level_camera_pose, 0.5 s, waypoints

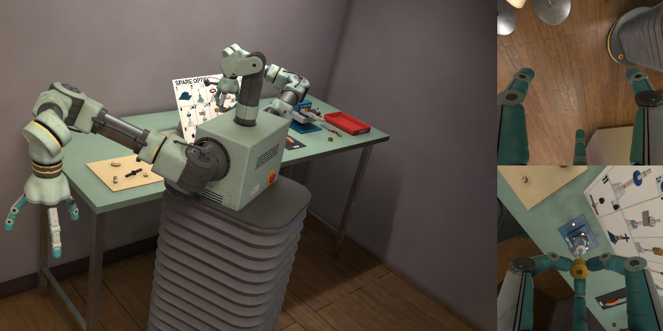R 38 794 2049, -1 100 0, 31 0 95, 22, tips 0 -20 132, 17 9 132, -16 9 132. L -327 729 980, 0 100 0, 47 0 88, 142, tips 0 82 147, 71 -41 147, -71 -41 147. Base. Camera 987, 8 45 89, 98 -18 0
R509698762499600500531500595022t500500500i500500500m500500500 L418682495500600500547500588142t500500500i500500500m500500500 B500500500

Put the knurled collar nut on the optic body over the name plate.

R512699763500600500531500595007t500502498i496499498m505497497
